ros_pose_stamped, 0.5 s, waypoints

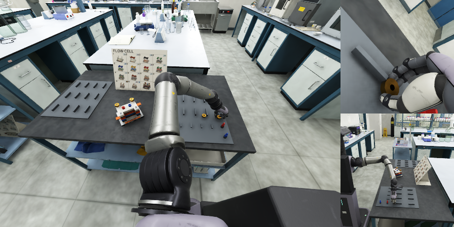R -221 -580 24, 0 0 -100, -100 -1 0, 19, tips 13 24 104, 20 57 105, 5 56 105, -9 34 51. Base. Head -86 49. Camera 54 -81 605, 5 -66 -75, -100 -7 0
pose: {position: {x: -0.2211, y: -0.5799, z: 0.0238}, orientation: {x: 0.709, y: -0.705, z: -0.001, w: 0.000}}
gripper: {position: 0.0192}
thumb: {thumb_x: 0.0128, thumb_y: 0.0243, thumb_z: 0.1041}
index: {index_x: 0.0199, index_y: 0.0566, index_z: 0.1052}
middle: {middle_x: 0.0051, middle_y: 0.0556, middle_z: 0.1047}
ring: {ring_x: -0.0086, ring_y: 0.0341, ring_z: 0.0510}
base: {forward: 0.0000, left: 0.0000, turn_left: 0.000}
head: {pan: -1.499, tilt: 0.852}

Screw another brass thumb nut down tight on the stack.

pose: {position: {x: -0.2014, y: -0.5779, z: 0.0485}, orientation: {x: 0.712, y: -0.702, z: -0.001, w: 0.000}}
gripper: {position: 0.0042}
thumb: {thumb_x: 0.0140, thumb_y: 0.0378, thumb_z: 0.1002}
index: {index_x: 0.0189, index_y: 0.0492, index_z: 0.1034}
middle: {middle_x: 0.0050, middle_y: 0.0492, middle_z: 0.1022}
ring: {ring_x: -0.0086, ring_y: 0.0355, ring_z: 0.0480}
base: {forward: -0.0002, left: 0.0002, turn_left: 0.000}
head: {pan: -1.498, tilt: 0.851}
